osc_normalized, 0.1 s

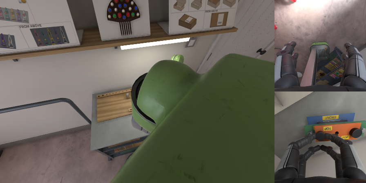R 135 -797 954, 0 0 -100, 94 35 0, 20, tips 18 -17 147, 18 19 147, -18 6 143, -18 -6 143. L 47 569 1060, 0 0 -100, 100 -9 0, 126, tips 18 74 147, 18 -74 147, -18 -74 147, -18 74 147. Base. Head -60 52. Camera 68 -68 1662, 31 -54 -78, -87 -50 0

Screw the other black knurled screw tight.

[-0.028, 0.000, 0.000, 0.000, 0.000, -0.354, 0.92, 0.000, 0.000, 0.000, 0.000, 0.000, 0.000, 0.000, 0.000, 0.000, 0.000, 0.000, 0.000, 0.000, 0.000, 0.000, 0.000, 0.000, 0.000, -1.00, 0.000, 0.000, 0.000, 0.000, 0.000, 0.000, 0.000, 0.000, 0.000, 0.000, 0.000, 0.000, 0.000, 0.000, 0.000, 0.000, 0.000]
